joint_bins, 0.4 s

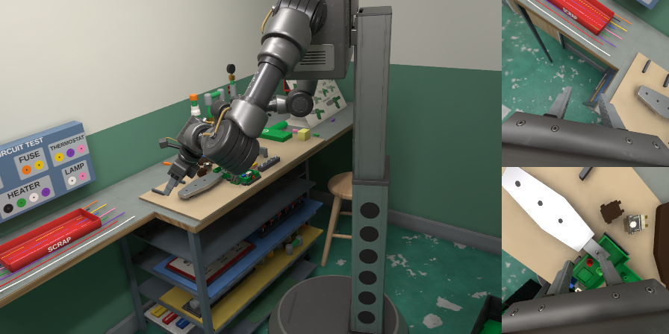R joints 9 -3 -11 86 -35 -89 15, 461 -120 93, 10 5 -99, 52 -85 0, 48. L joints 21 48 -53 114 -32 -62 94, 480 289 186, 57 0 -82, 0 -100 0, 50. Torso joints 945. Base. Camera -134 1411 797, 27 -87 -41, -96 -26 -8

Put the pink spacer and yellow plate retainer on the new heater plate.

98 132 150 164 165 111 172 111 128 128 128 128 128 128 128 116 128 128 128 128
